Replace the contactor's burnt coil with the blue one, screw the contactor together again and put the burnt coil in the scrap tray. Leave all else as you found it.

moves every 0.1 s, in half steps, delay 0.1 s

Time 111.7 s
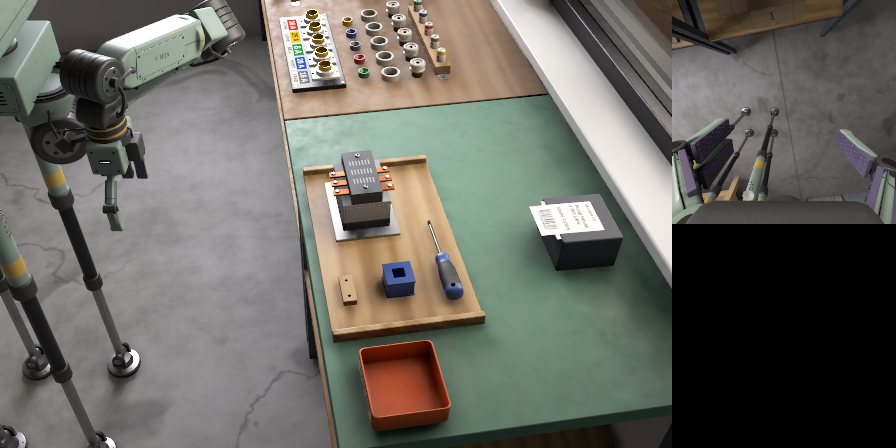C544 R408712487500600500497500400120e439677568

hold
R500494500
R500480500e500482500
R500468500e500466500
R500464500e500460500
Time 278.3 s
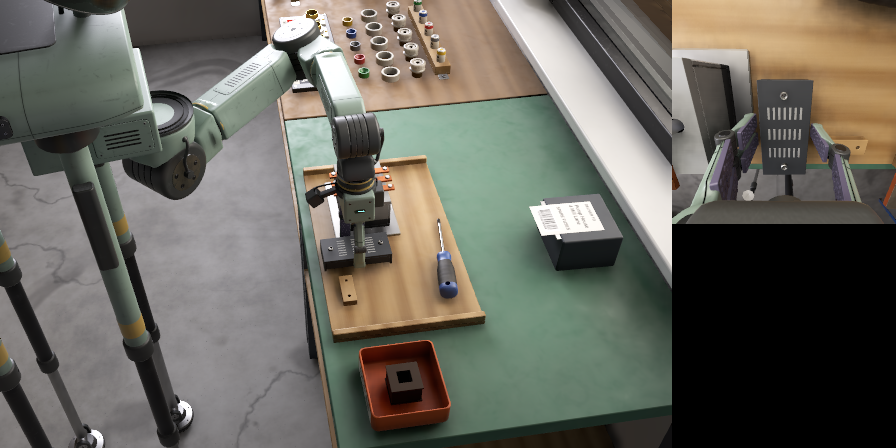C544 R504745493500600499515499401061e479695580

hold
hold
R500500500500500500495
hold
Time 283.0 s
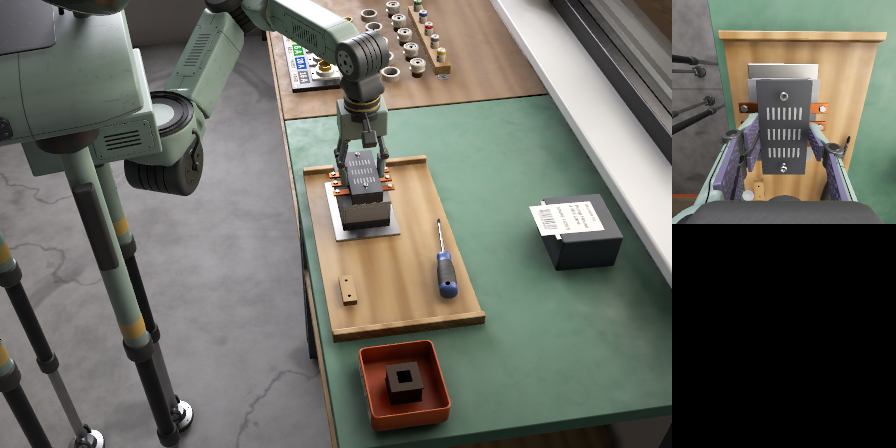C544 R507728525501600500599499515060e447677593

hold
hold
hold
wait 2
R500488500
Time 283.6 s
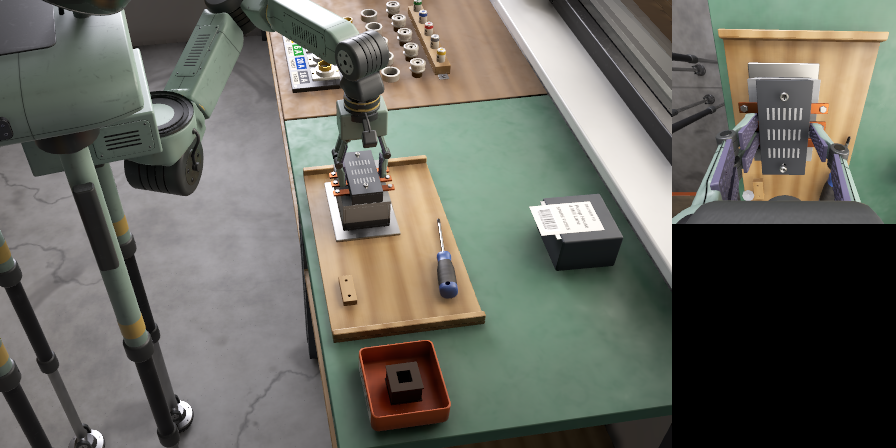C544 R507728525501600499599499515065e447677593

R500476500
R503456494500502500500
R510446487
R524448471500504500500
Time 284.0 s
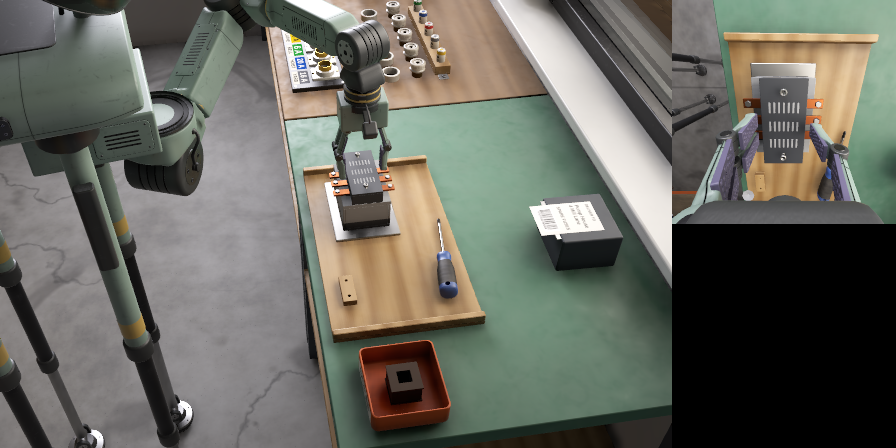C544 R508720524501600499599499514065e448674591

R537466450500504500486e561484465
R551490434502506500500e582494456
R558512425500508500500e597516452
R563526419500508500500e603532449
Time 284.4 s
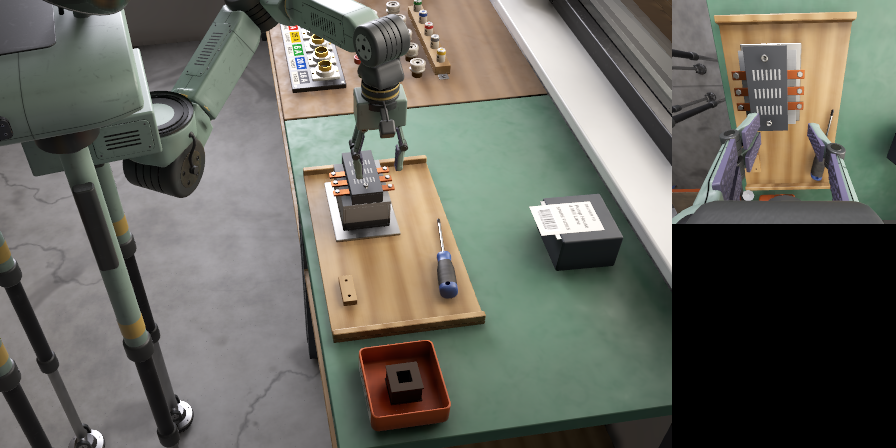C544 R516716514500600500599500511057e458672585

R561536419500508500500e591528447
R559542421500508498500
R558544425500506498500
R558546425498506498500
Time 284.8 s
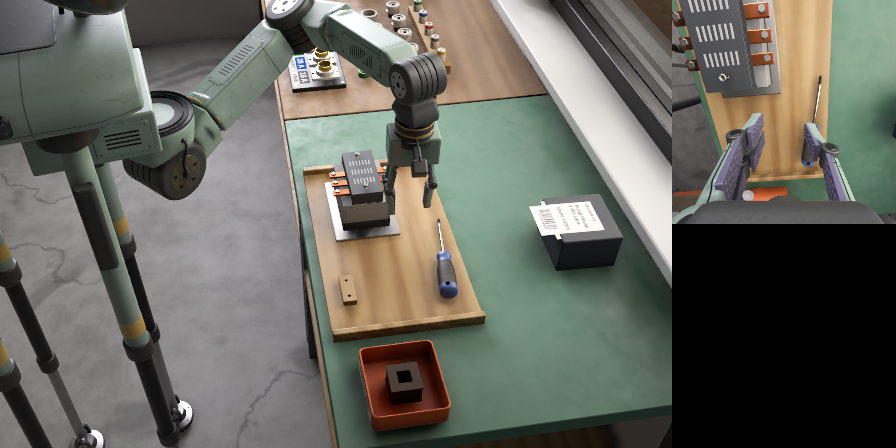C544 R530724495500600500600500505051e481677570

R558550425498508500500
R551548434498506498500
R544542441498506498500
R531530460
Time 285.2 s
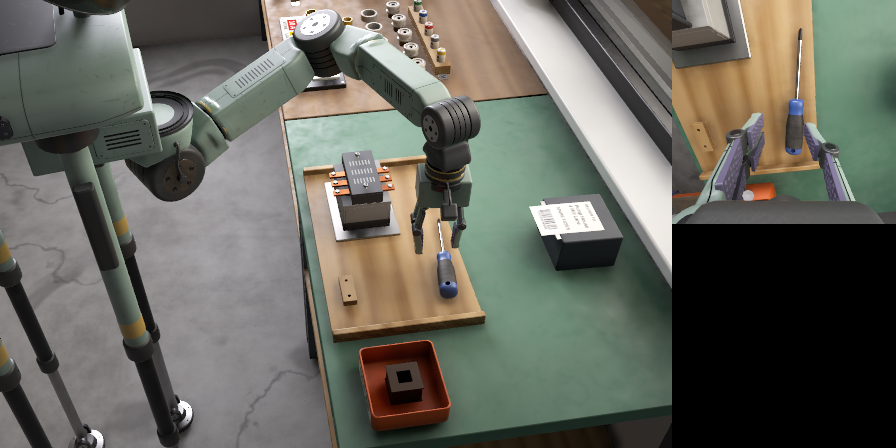C544 R541734481500600500600500500051e493682557

R519520476500502498500
R509510489
hold
hold
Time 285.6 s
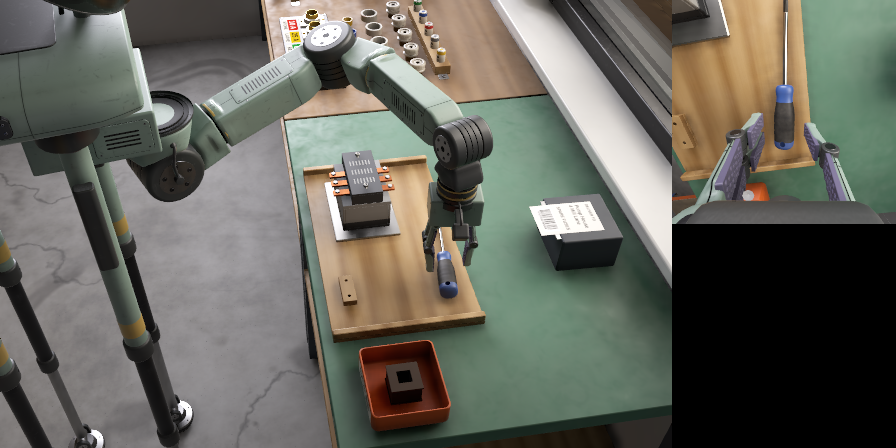C544 R543737477500600500600500499051e495683554

hold
R500512502500502500500
R500524502
R502542502
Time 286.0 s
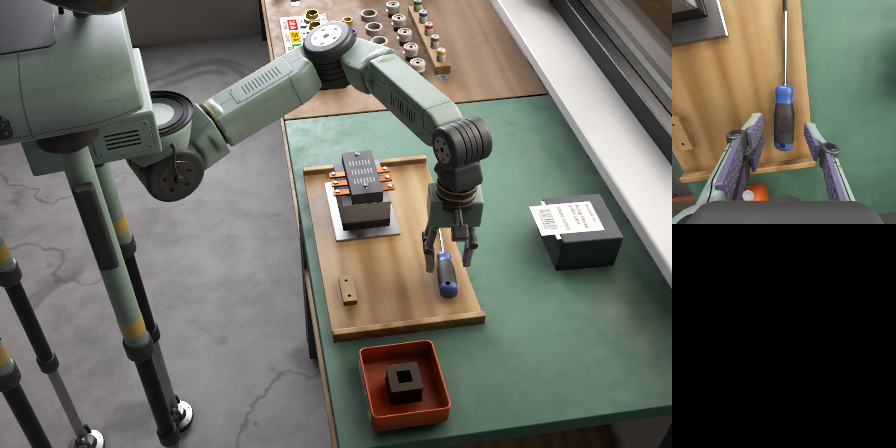C544 R543738478500600500600500498051e495683554

R502548500
R500542500
R500530500
R500514500
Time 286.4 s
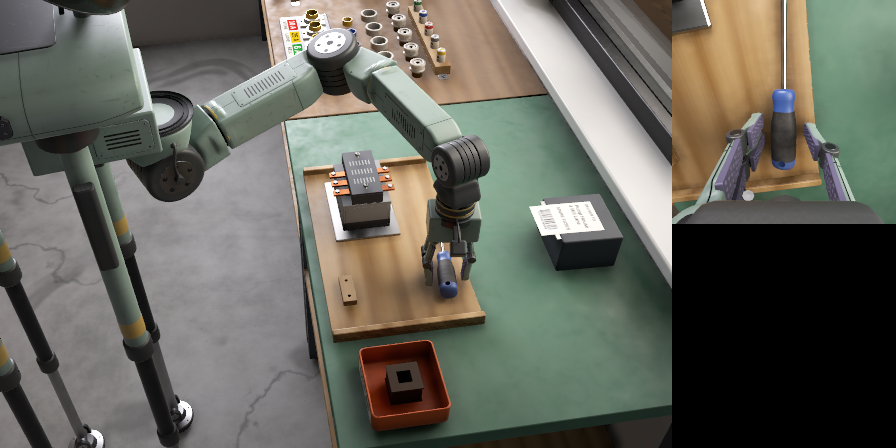C544 R543747478500600500600500498051e496688555

hold
hold
R500500500500500500479
hold
hold
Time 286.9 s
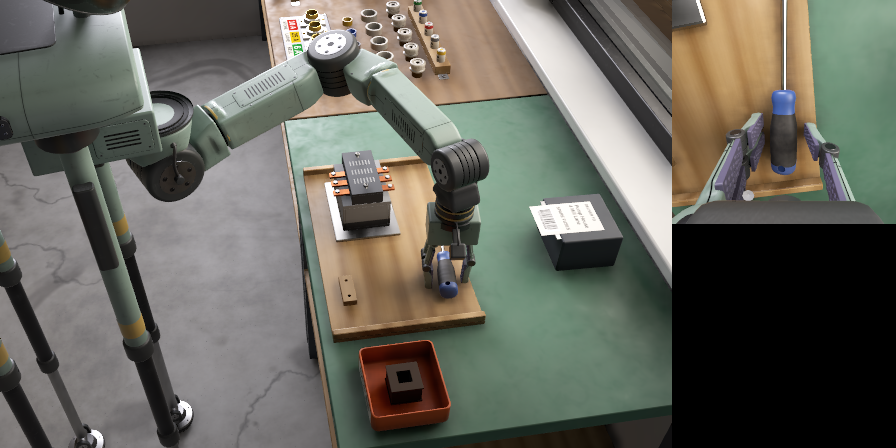C544 R543748478500600500600500498049e496688555

hold
R500500500
hold
hold
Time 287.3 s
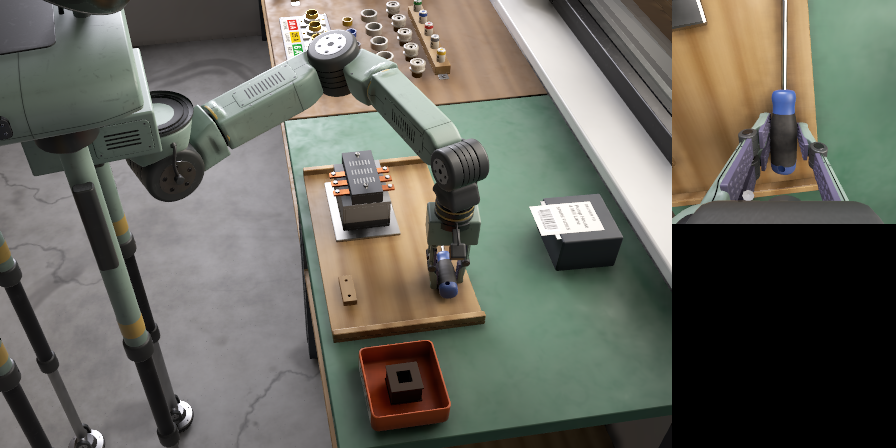C544 R543748478500600500600500498032e496688555

R500500500500500500497
hold
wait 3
R498488500498500500500
R496472498496500499500
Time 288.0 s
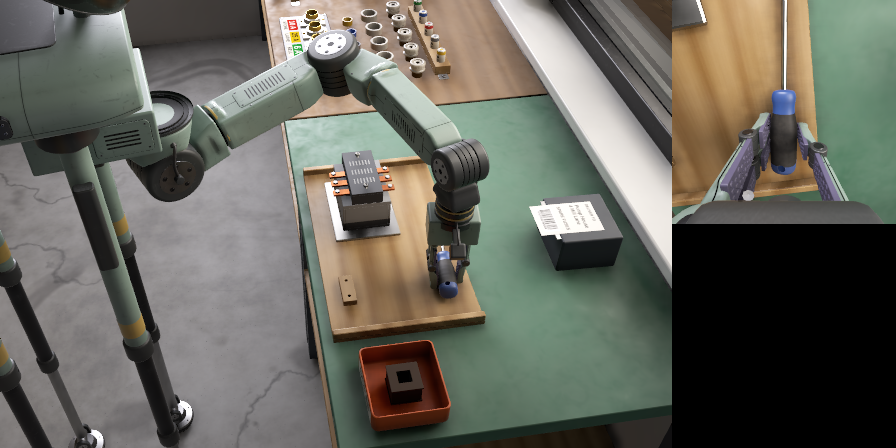C544 R543748478500600500600500498032e496688555

R483454490488494500500
R470442482478488499500
R458440479470486498500
R450444478466484498500
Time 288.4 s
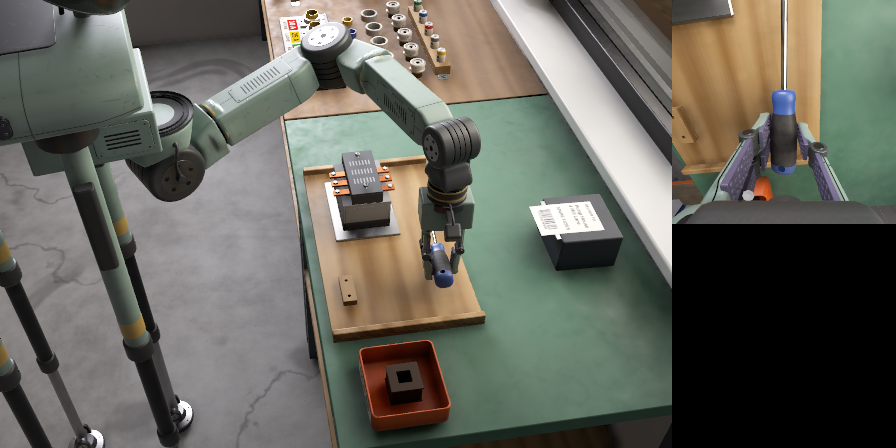C544 R539738475501599488600499504032e493686559

R440446482464486497500
R429446491464488497500
R419450504468494498500
R415456517472498498500
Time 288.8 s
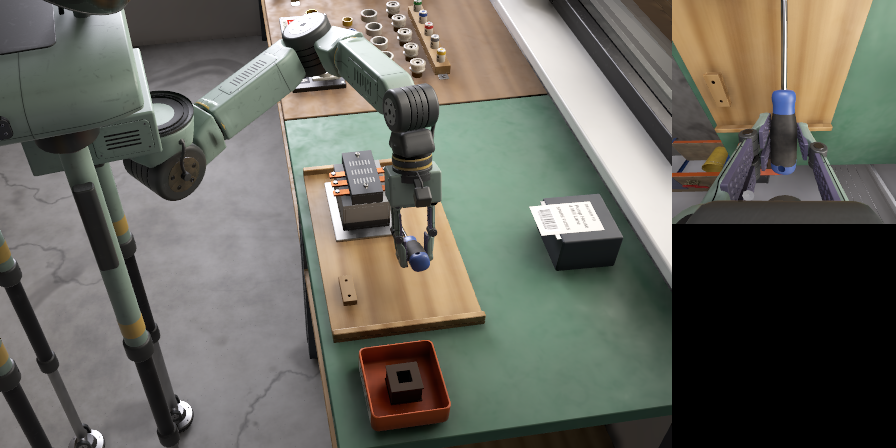C544 R525726472506593464599499514032e485688572

R438458530482500500500
R462456542494500501500
R480450546508500503500
R490442547520500505500
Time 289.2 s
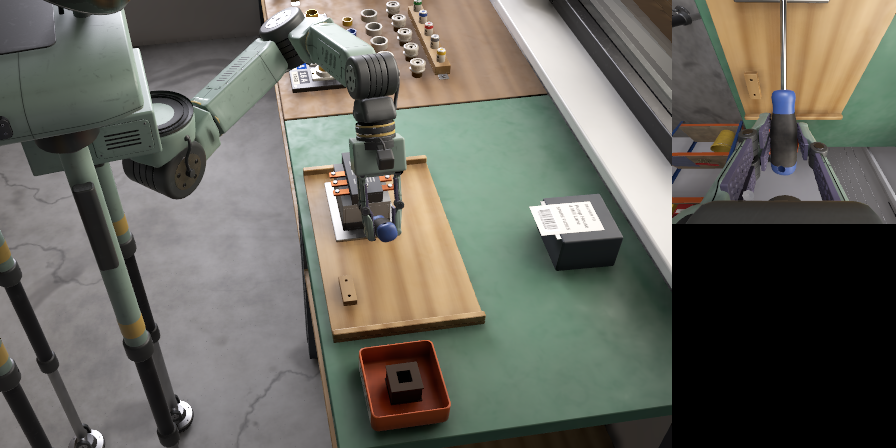C544 R513716480507590456599499515032e472690584

R494440550526502505500
R493442554530502506500
R492446560530500504500
R492450563530500504500
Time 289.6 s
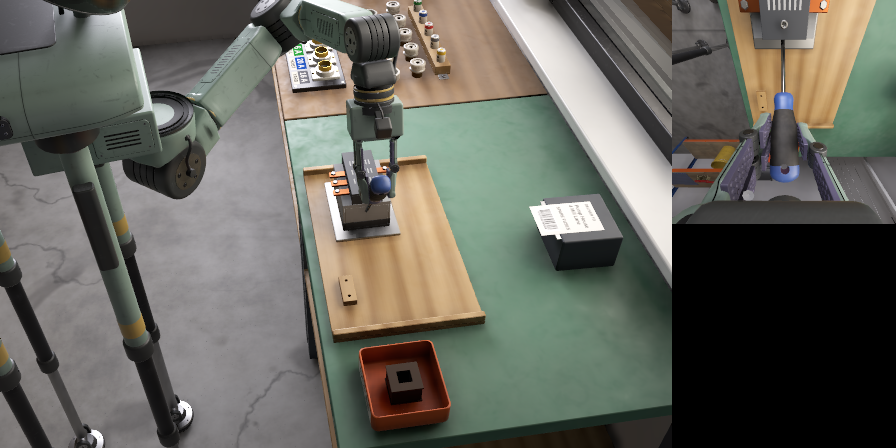C544 R512705490504596472599500514031e470681582

R492462560528500504500
R493470556526500505500
R494478550522500503500
R494484544518500502500
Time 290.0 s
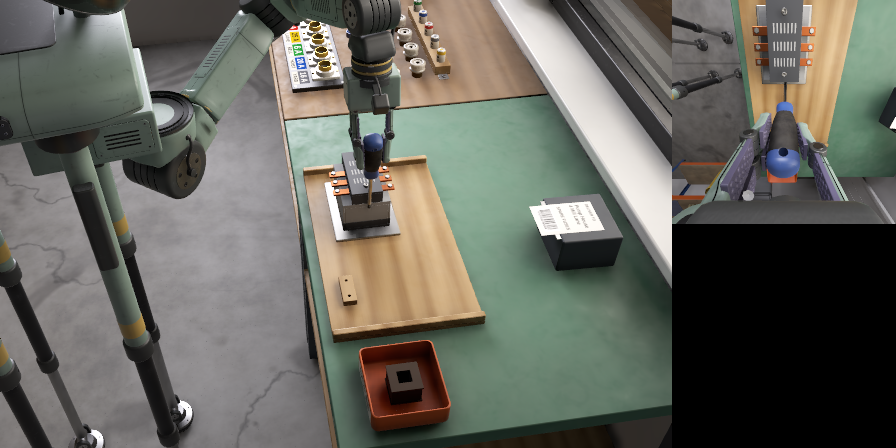C544 R510697503501600491599500514031e465670580

R495490536516500502500
R498490528512500502490
R500486514508500501490
R500476502504500501490
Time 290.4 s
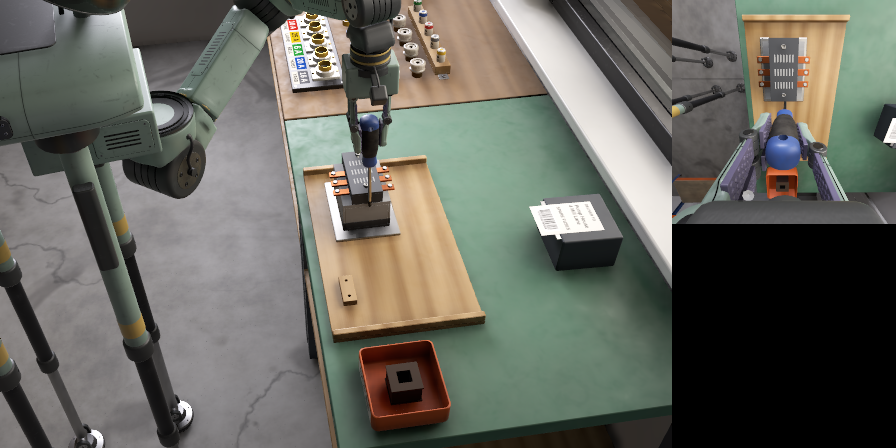C544 R510694509500600499599500514031e463667579

R501460492
R501448490
R501454492
R501468494
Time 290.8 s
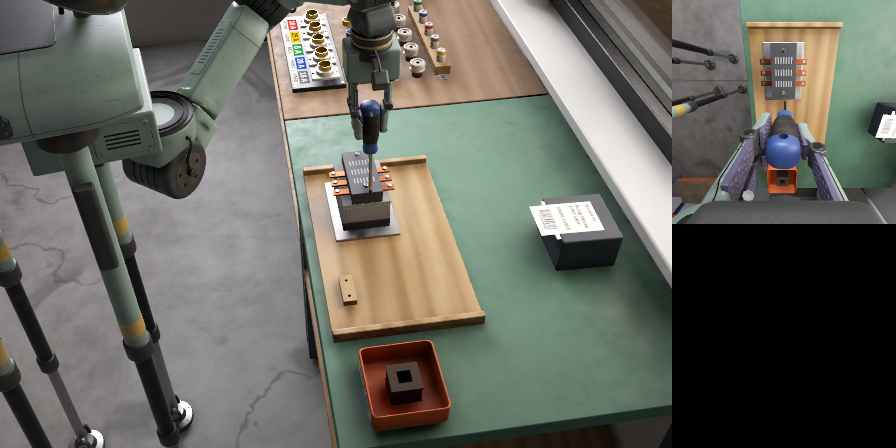C544 R510685508500600500599500514031e464663575

R501484496
hold
hold
hold
R500500502500476500500
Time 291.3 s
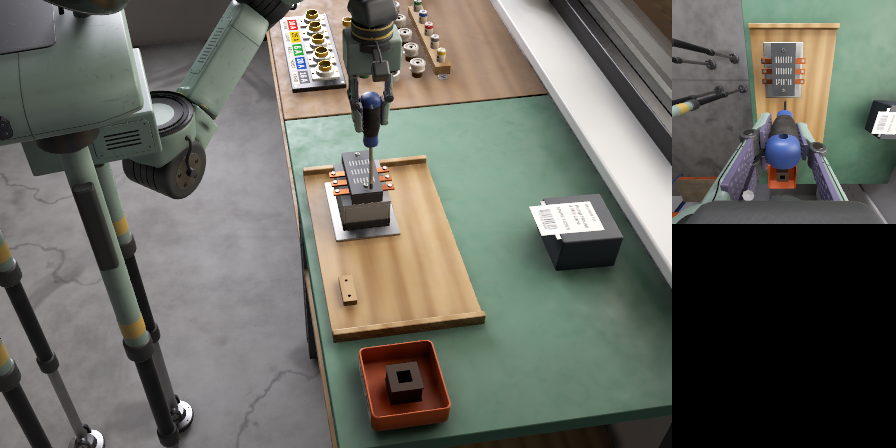C544 R510683507500600500599500514031e464662574

R501498504500448500500
R499498506500416500500e474478499
R499500508500394500500e486492502
R501502510498382500500e491500505
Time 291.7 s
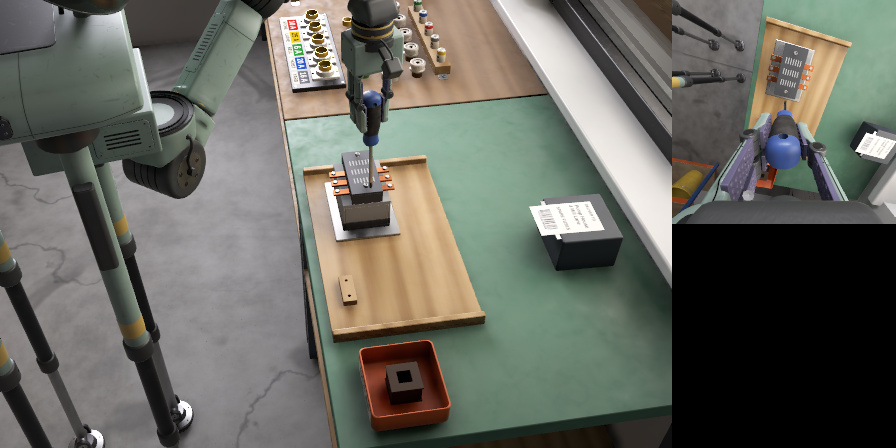C544 R510683508500600500588500547031e460658574

R500500512500378500500e491500507
R498500512500380500500e491500507
R498502514500380500500e489500507
R498502514500378500500e489500507
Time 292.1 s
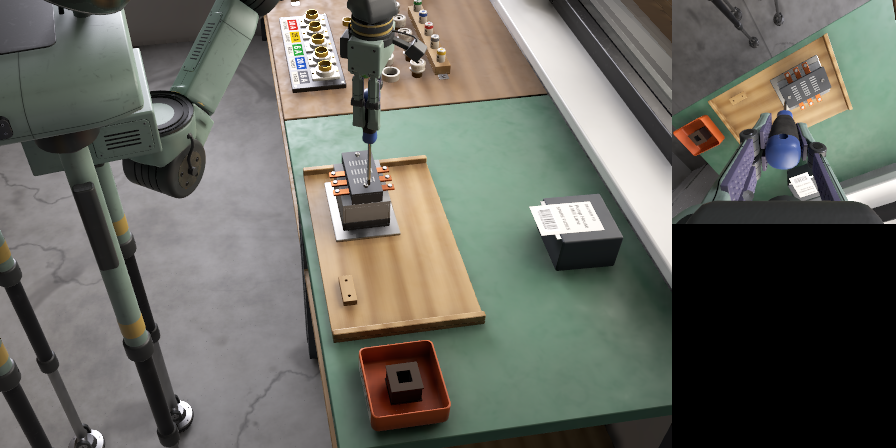C544 R510683510500600500512500599031e457658576

R498500514500380500500e491500505
R498500512500378500500e491500505
R501502510500376500500e494500503
R501502508500378500500e496500503
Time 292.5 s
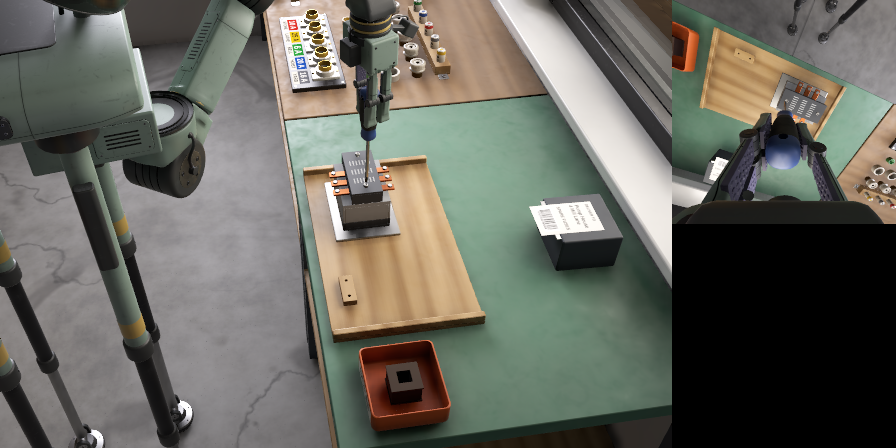C544 R510684513500600500440500580031e456658577

R501502506500378500500e498500502
R499502504500380500500e498500502
R499504504500388500500e498500502
R500502502500428500500e498500502
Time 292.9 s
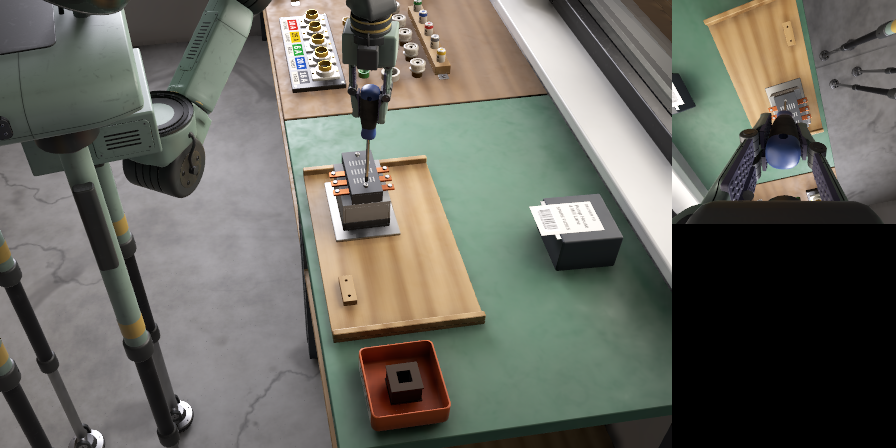C544 R510684514500600500400500504031e455658577

R500500500500470500500
hold
hold
R498506502498500500500
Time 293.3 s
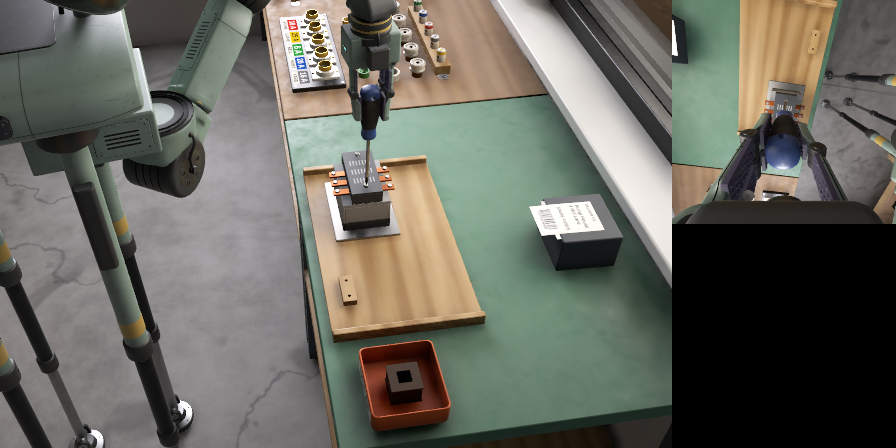C544 R510685514500600501404500472031e455658577

R496512501498502500500
R498512502498522500500
R500510498500548500500
R502510498500578502500e547548508
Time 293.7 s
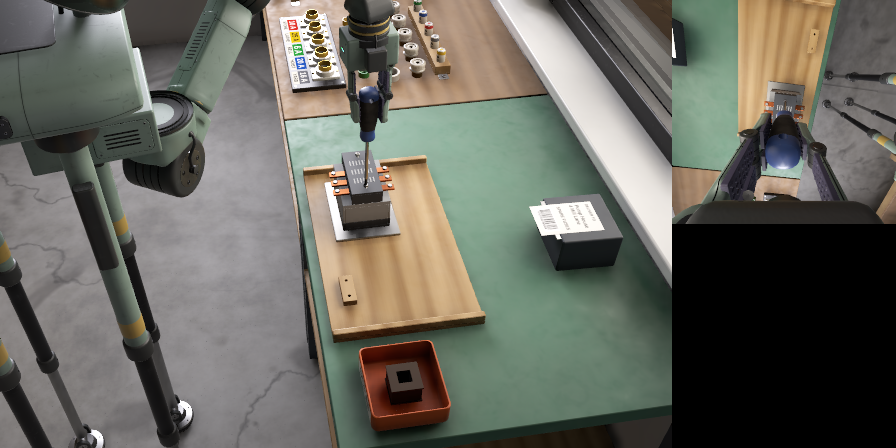C544 R509686515501600500403501478031e455659579

R502508498500602502500e556556505
R502508498500614502500e540542503
R500508498500616502500e518520500
R498508498500616502500e506506501
